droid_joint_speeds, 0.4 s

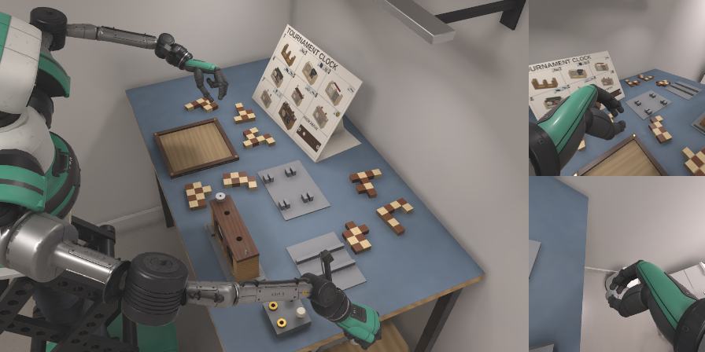R joints 88 38 -119 51 76 -33 52, 667 -381 64, 0 -1 -100, 94 -34 0, 10, tips 16 33 123, 24 59 125, 6 58 125, -10 43 56, -22 42 51. L joints 54 91 -71 90 160 -35 -44, 487 405 205, 15 -61 -78, -96 8 -25, 14, tips 15 -32 124, 24 -61 126, 7 -61 125, -10 -40 66, -22 -39 59. Torso joints 319. Base. Camera 337 -856 1096, 17 69 -70, 97 -24 0

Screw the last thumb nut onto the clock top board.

[0.00, 0.00, 0.00, -0.01, 0.01, 0.00, -0.01, 1.00, 0.000, 0.000, 0.000, 0.000, 0.000, 0.000, 0.000, 0.000, 0.000, 0.000, 0.000, 0.000, 0.000, 0.000, 0.000, 0.00, 0.00, 0.00, 0.01, -0.01, 0.00, 0.01, 0.85, 0.000, 0.000, 0.000, 0.000, 0.000, 0.000, 0.000, 0.000, 0.000, 0.000, 0.000, 0.000, 0.000, 0.000, 0.000, 0.000, -0.032, 0.157, -0.350]
